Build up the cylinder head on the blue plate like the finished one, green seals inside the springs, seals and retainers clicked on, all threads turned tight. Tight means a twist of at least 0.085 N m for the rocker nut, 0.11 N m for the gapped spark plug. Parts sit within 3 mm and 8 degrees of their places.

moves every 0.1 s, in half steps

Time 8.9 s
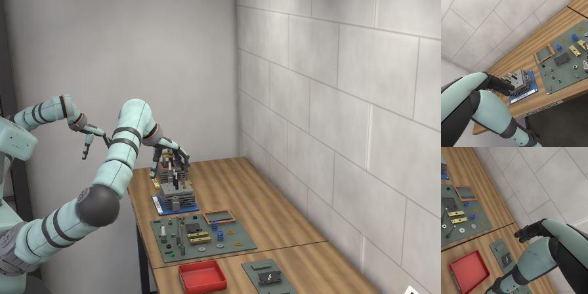C518 R464632609500600500581500559080t513490603i518589604m503590605e432622530 L395646696500600500419500441081t513510603i518411604m503410605e318628721

R498496499 L498498499
R497494498 L497494498
R495484497e499488502 L496484500e496484495
R494472498501500498500e496476500 L494472498501500498500e489468491
R492464497e494464498 L493462496e488458490
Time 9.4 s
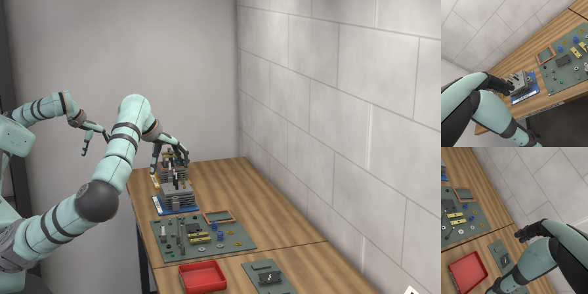C518 R463628609500600500581500559080t513490603i518589604m503590605e431619530 L395642696500600501420501441081t513510603i518411604m503410605e317624720

R493458496e493456500 L493458496e490454489
R497450498e492450505 L497450498e491450487
R498448499e493452507 L498448499e494450487
R499450502e492454505 L500452500e493454488
R499456502e493454503 L499456502e494456491
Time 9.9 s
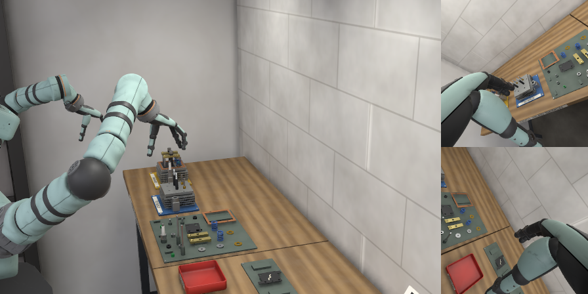C518 R463615609500600500581500559080t513490603i518589604m503590605e429606530 L395629695500600501419501441081t513510603i518411604m503410605e314610716

R498458499e493454500 L497458501e494456491
R497456498e493454500 L497458498e495456492
R497456498e492452502 L497456498e495456492
R497456501e492452502 L498456499e495456492
R499456502e492452502 L500456500e498456492
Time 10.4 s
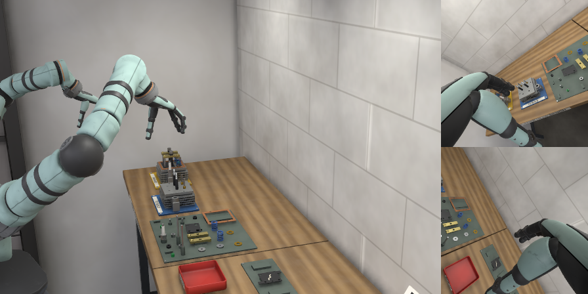C518 R463603608500600500581500559080t513490603i518589604m503590605e426593530 L395617695500600501419501441081t513510603i518411604m503410605e312597714

R500456500e492452502 L499456502e497456493
R498456499e492452502 L499458502e497456493
R497456501e493454503 L498458499e497458493
R498458499e493456503 L498456499e499458494
R500460500e493456503 L497458501e499458494
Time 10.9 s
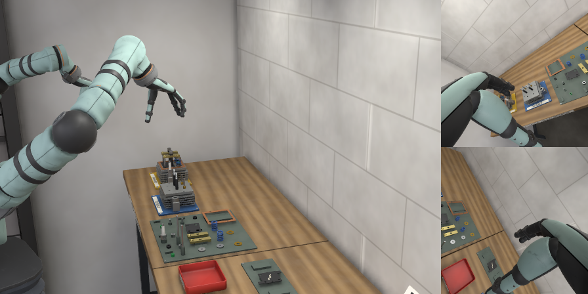C518 R463592609500600500581500559080t513490603i518589604m503590605e424580530 L395606695500600501419500441081t513510603i518411604m503410605e311585712

R499460502e493456503 L498460499e499460494
R497460501e496458502 L498462499e500462496
R498460499e496458502 L497462501e499462497
R498460499e496456502 L497460501e499460497
R498460499e496456502 L498460499e500458496
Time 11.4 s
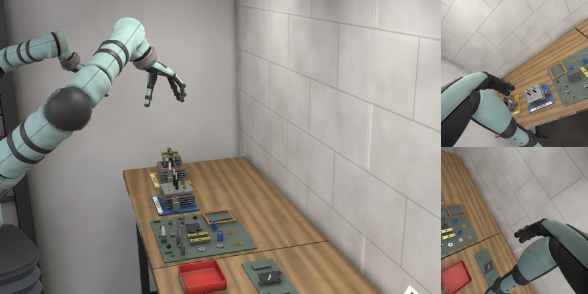C518 R464581609500600500581500559080t513490603i518589604m503590605e422568530 L395595696500600501419500441081t513510603i518411604m503410605e310573710

R498460499500500500500e498456503 L500460500e500458496
R497466501e499460502 L499466502e499462497
R499476502e500466500 L497476501e500468500
R499486502e502480501 L498486499e500482500
hold
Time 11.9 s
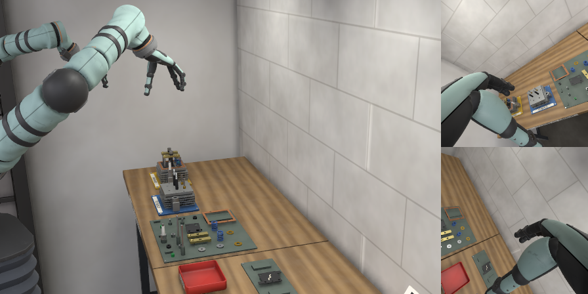C518 R464575609500600500581500559080t513490603i518589604m503590605e422558530 L395589696500600501419501441081t513510603i518411604m503410605e309564710

hold
R497494498500500500500
R497494498 L496494500500500500500
hold
B501500499
B507502495
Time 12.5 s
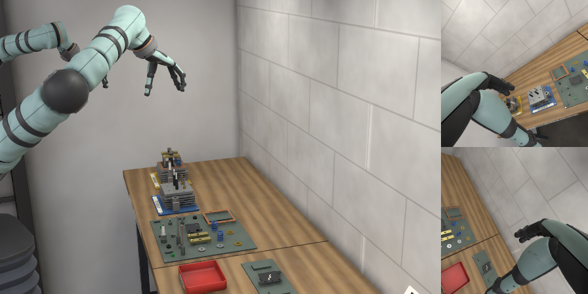C518 R464575609500600500581500559080t513490603i518589604m503590605e422558530 L395589696500600501419500441081t513510603i518411604m503410605e309564710

B517505487
B528508480
B537510474
B544511468
B551513463
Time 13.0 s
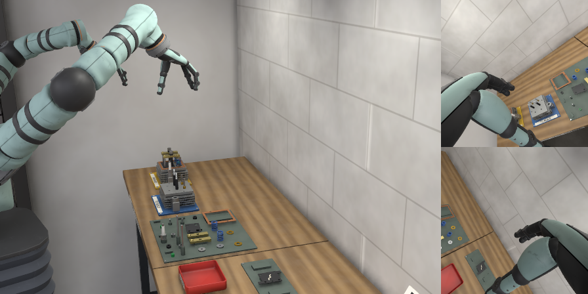C518 R475575610500600500585500552080t513490603i518589604m503590605e427558535 L414589702500600501415501448081t513510603i518411604m503410605e330564724

B556514460
B558514457
B560515456
B560515457
B557514458
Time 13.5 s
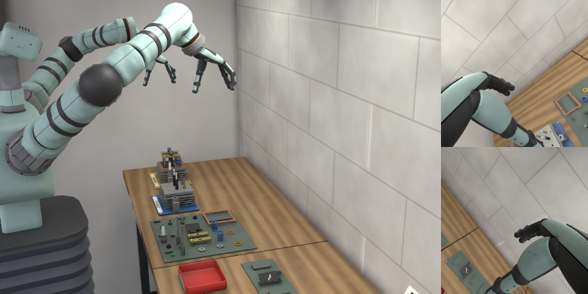C518 R498575611500600500593500538080t513490603i518589604m503590605e438558544 L453589711500600500407500462081t513510603i518411604m503410605e373564746

B553513461
B548512465
B541511470
B532509476
B523506483
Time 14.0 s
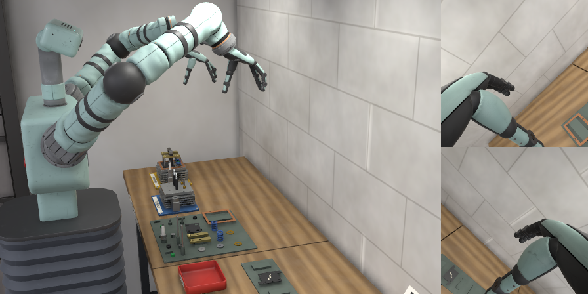C518 R517575608500600500597500526080t513490603i518589604m503590605e447558549 L485590714500600500403500474081t513510603i518411604m503410605e408564758

B513503491
hold
hold
hold
L500498500
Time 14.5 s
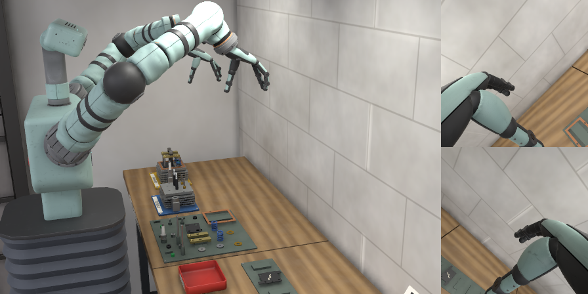C518 R517575606500600500597500524080t513490603i518589604m503590605e449558549 L487589713501600501403501476081t513510603i518411604m503410605e413564759

hold
hold
hold
hold
hold
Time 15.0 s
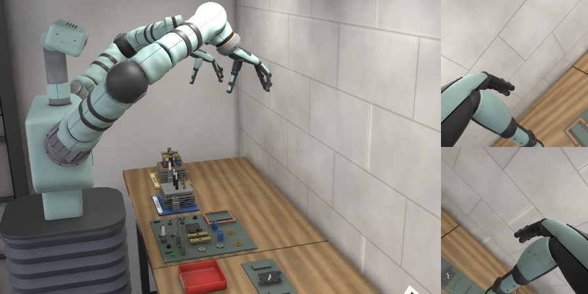C518 R519575607500600500597500524080t513490603i518589604m503590605e449558550 L489590713500600500403500476081t513510603i518411604m503410605e413564759

E501501
E513514
E539541
L502500502 E570574
E595601
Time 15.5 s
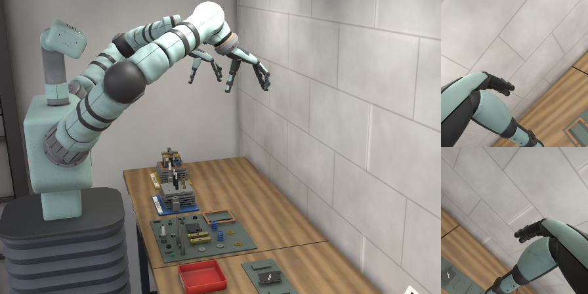C518 R518575607500600500597500524080t513490603i518589604m503590605e449558550 L488589713500600500403500476081t513510603i518411604m503410605e414564759

E606612
E599605
E576579
hold
R497498500
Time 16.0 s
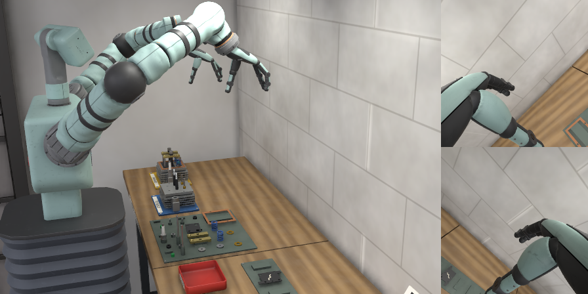C518 R518575607500600500597500524080t513490603i518589604m503590605e449558549 L488589713500600500403500476081t513510603i518411604m503410605e413564759

hold
hold
hold
hold
hold
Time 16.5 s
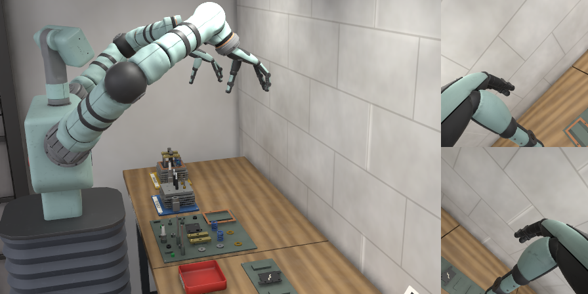C518 R518575607500600500597500524080t513490603i518589604m503590605e449558550 L488589713500600500403500476081t513510603i518411604m503410605e413564759

hold
hold
Li501500500m501500500
Li502500500
Lm502500500
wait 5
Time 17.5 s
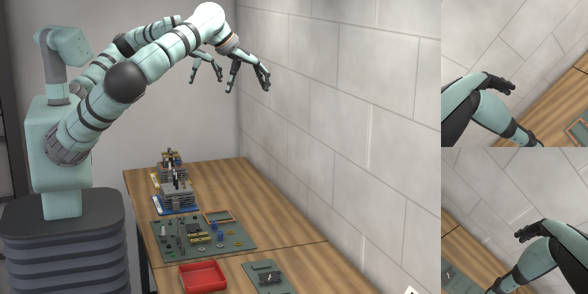C518 R518575607500600500597500524080t513490603i518589604m503590605e449558550 L488589713500600500403500476081t513510603i520411604m506410605e413564759

L497502500500502500500
L499512499499504501500
L501522499498508504500e513524507
L501532499497512506500e518540513
L501544499496514504500e516548517
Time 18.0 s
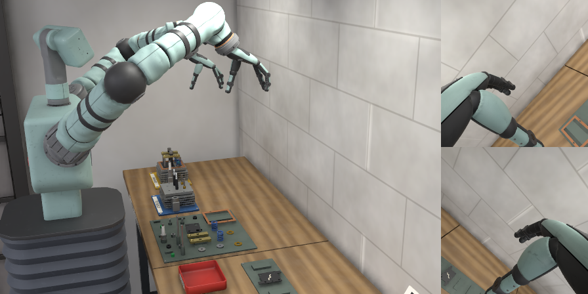C518 R518575607500600500597500524080t513490603i518589604m503590605e449558550 L489596713497600499401497483081t513510603i520411604m506410605e416569761

L501554501494516505500e515554519
L500558503493518507500e513568523
L496564504491520505500e511580526
L493570510491520503500e502590528
L491574517489520503500e495596527
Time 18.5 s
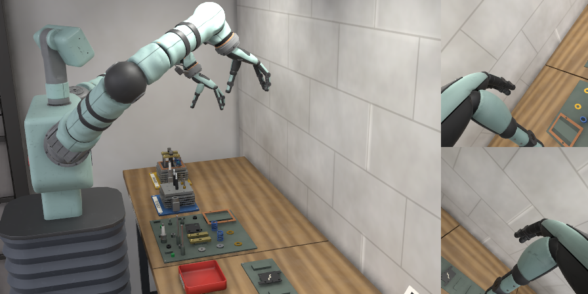C518 R518575607500600500597500524080t513490603i518589604m503590605e449558549 L488614714492599492400492502081t513510603i520411604m506410605e418588767

Re501502501 L487576524487518501500e484600526
L481574529487514498500e470600526
L475576537489510497500e458604523
L470576547490506495500e450604517
L466574554492504494500e436598514
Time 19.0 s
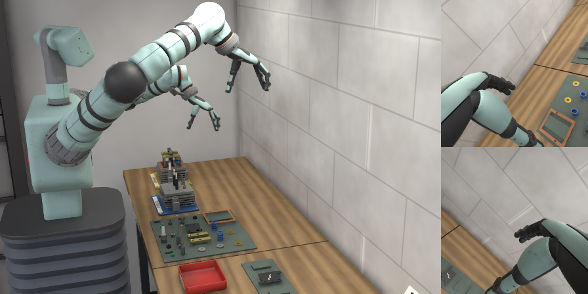C518 R518575607500600500597500524080t513490603i518589604m503590605e449558549 L483636724494598482401496513081t513510603i520411604m506410605e408616774

L459572561495500494500e425590511
L451568565499496496500e418578506
L446566571502494496500e411570502
L440560573506492495500e408556496
L436556572509490497500e407546492
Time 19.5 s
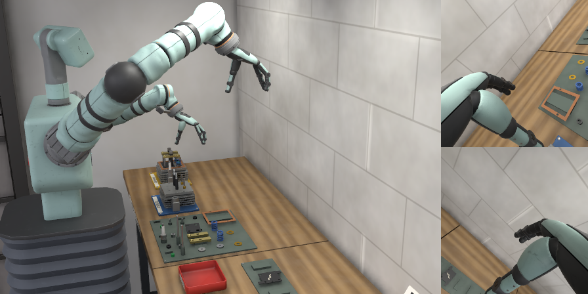C518 R518575607500600500597500524080t513490603i518589604m503590605e449558550 L469654743500598483400502509081t513510603i520411604m506410605e384638776

L434548570511490500500e411532490
L433540566514490500500e415522489
L435532559514492500500e423514488
L441526551513492502500
L446520542513492505500
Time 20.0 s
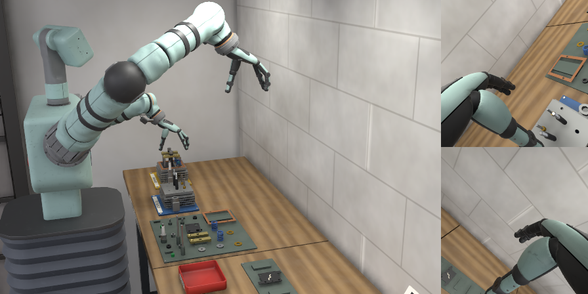C518 R518575607500600500597500524080t513490603i518589604m503590605e449558550 L452664761502600494400502500081t513510603i520411604m506410605e360644772

L455514534511494503500
L468508525510496502500
L478502515506498503500
L489500505
hold
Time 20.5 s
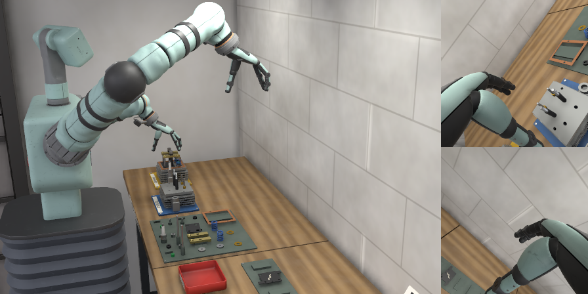C518 R518575607500600500597500524080t513490603i518589604m503590605e449558550 L445666766500600499400500498081t513510603i520411604m506410605e352643770

hold
hold
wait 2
L497494497
L496492496
hold
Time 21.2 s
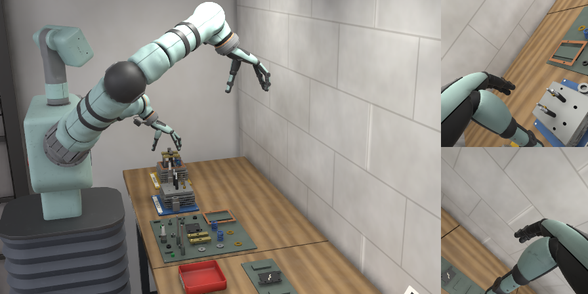C518 R518575607500600500597500524080t513490603i518589604m503590605e449558550 L445665766500600499400500498081t513510603i520411604m506410605e352643771

hold
L497498500501544499500t500498501i500505501m500502500e507502502
L497498500501588499500t500493501i500510501m500508500e524498508
L499496499500602500500t500488501i500512501m500512500e541492514
L500496500500602500500t500488501i500505500m500511500
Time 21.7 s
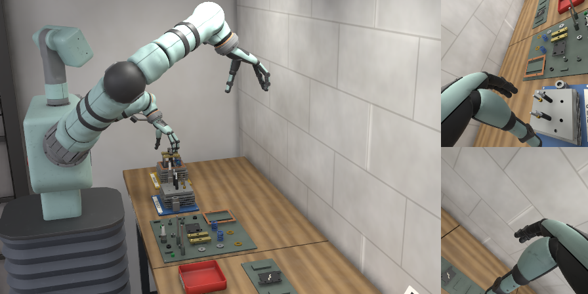C518 R518575607500600500597500524080t513490603i518589604m503590605e449558550 L445666766500600500418500557070t513503604i520422606m506420605e357642772

L500496500500604500500i500504500m500505500e564478522
L499496499500596500500t500503500i500501500m500501500
L499494496499558499500t500496500i500506500m500504500
L499492496500520500500t500502499i500501500m500502500
Lt500501499m500501500
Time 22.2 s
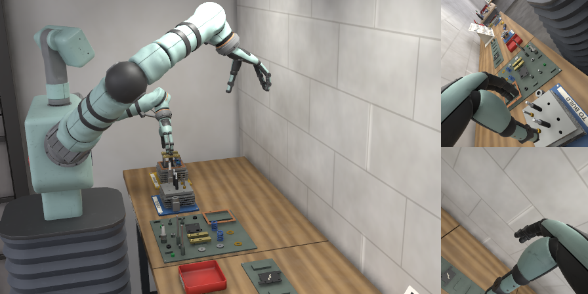C518 R518575607500600500597500524080t513490603i518589604m503590605e449558550 L445665766500600500461500592059t513497606i520426606m505425605e369637776

Lt500503499
Lt500499499
L499498499
Lt500499500i500501500m500501500
L501500499t500489500i500506500m500506499
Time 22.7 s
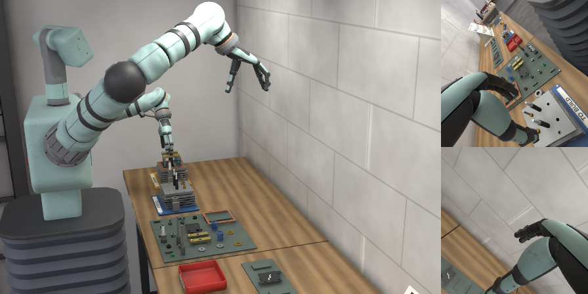C518 R518575607500600500597500524080t513490603i518589604m503590605e449558550 L445666766500600500461500592060t513497605i520425605m505425605e370637776

Lt500499500i500499500m500499500
Lt500501500i500498500m500498500
L496496498
hold
L502498493500496500500t500495500i500505500m500506500
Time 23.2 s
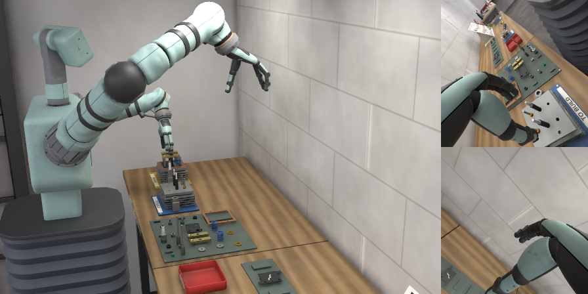C518 R518575607500600500597500524080t513490603i518589604m503590605e449558550 L445666766500600500460500592059t513496605i520425606m506424605e370637776

L508498485500490500500t500490500i500511500m500512500
L516500474501484499500i500511500m500512500
L524506461501474499500t500491500i500511500m500510500
L530510453499468499500t500496500i500505500m500505500
L530514447499464499500i500504500m500503500e506536483
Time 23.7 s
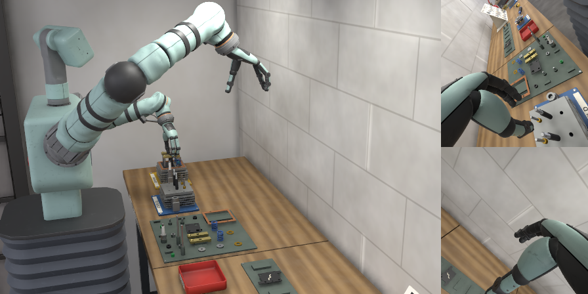C518 R518575607500600500597500524080t513490603i518589604m503590605e449558550 L452668757500600500441500580034t513485605i520439606m505439605e370641774

L526516446500462500500i500501500m500501500e505536482
L524516444500462500500t500493498i500504499m500503499e505532482
L521516444499464499500t500497500i500501500m500501500
L519516444499464499500t500493498i500503499m500503499
L514518442500464500500t500501500i500499500m500499500
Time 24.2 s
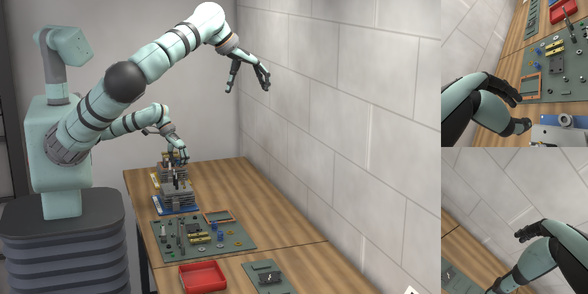C518 R518575607500600500597500524080t513490603i518589604m503590605e449558550 L458674741499600500416500554025t513479604i520442605m505442605e372650770

L513518441501464499500t500501500e512534478
L510518441501462499500m500498501e515538472
L507518441500462500500e518538472
L506518439499464499500i500499500e521538467
L502520438499464499500e522542462
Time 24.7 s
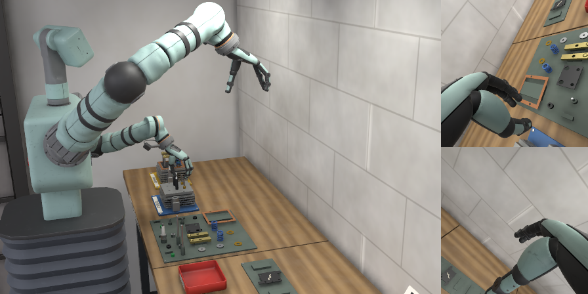C518 R518575607500600500597500524080t513490603i518589604m503590605e449558550 L461680725500600500402500522029t513481604i520440605m505440605e376659763

L498520439500462500500e524544455
L496520438500462500500e526548446
L495518436500464500500e524548436
L490518437500462500500
L486520436500462500500
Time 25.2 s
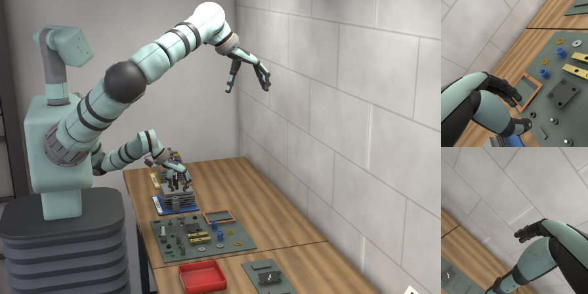C518 R518575607500600500597500524080t513490603i518589604m503590605e449558550 L460686708500600500401500485029t513481604i520440605m505440605e382672746

L485522434500464500500
L482522434500464500500
L479522434500462500500
L476522434500462500500
L474522431500464500500
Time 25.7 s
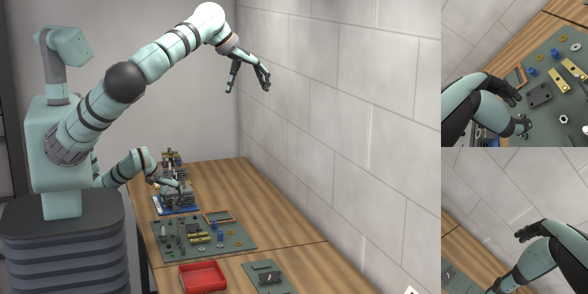C518 R518575607500600500597500524080t513490603i518589604m503590605e449558550 L455692689500600500413500451029t513481604i520440605m505440605e382683719

L469522433500466500500
L469522435500466500500e480506420
L475520447500470500500
L480516464500480500500
L485510478500488500500e493498481
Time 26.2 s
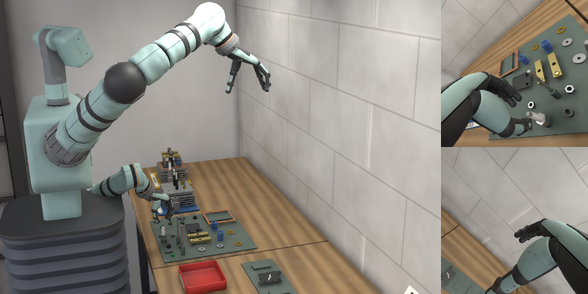C518 R518575606500600500597500524080t513490603i518589604m503590605e449558550 L449698674500600501428501430029t513481604i520440605m505440605e376685699

hold
hold
hold
hold
hold
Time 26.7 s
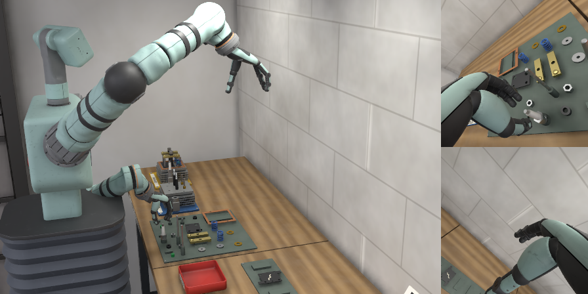C518 R518575607500600500597500524080t513490603i518589604m503590605e449558550 L448698674500600501429501430029t513481604i520440605m505440605e377684699

hold
L497498503
hold
hold
hold
hold
